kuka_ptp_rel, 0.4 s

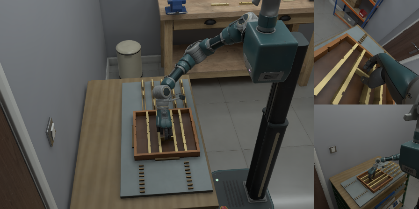R joints 44 26 -71 81 81 -52 -55, 477 54 888, 2 6 -100, -4 100 6, 22, tips 15 29 124, 23 66 125, 6 65 125, -10 40 61, -22 40 55. Torso joints 864. Base. Camera 574 1251 2147, -3 -75 -66, -100 6 -2

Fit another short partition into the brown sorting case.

PTP_REL {A1 -2.58, A2 12.55, A3 3.73, A4 8.88, A5 -7.88, A6 6.96, A7 20.65}
GRIP(22.4)
SET_index({index_x 0.9, index_y -0.5, index_z 0.3})
SET_ring({ring_x 0.4, ring_y -0.3, ring_z 2.2})
SET_little({little_x -0.4, little_y 0.0, little_z 0.9})
